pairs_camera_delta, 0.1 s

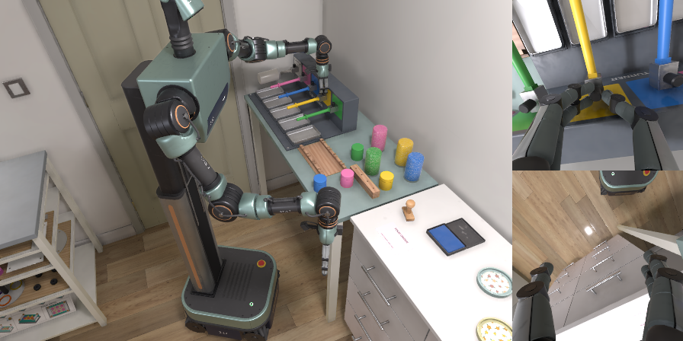R 231 266 1242, 10 74 66, 22 -67 71, 126, tips 0 -75 146, 12 74 147, -12 74 147. L 324 -394 1865, 11 74 66, -8 -66 75, 11, tips 0 14 145, 12 -13 147, -12 -14 146. Base. Camera 1976, -10 -74 -66

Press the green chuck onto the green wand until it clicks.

R: position x=+0 y=+0 z=+0 thumb thumb_x=+0 thumb_y=+0 thumb_z=+0 index index_x=+0 index_y=+0 index_z=+0 middle middle_x=+0 middle_y=+0 middle_z=+0 | L: position x=+0 y=+0 z=+0 grip=-11 thumb thumb_x=+0 thumb_y=-4 thumb_z=+0 index index_x=+0 index_y=+4 index_z=+0 middle middle_x=+0 middle_y=+3 middle_z=+0 | base forward=+0 left=+0 turn_left=+0.0
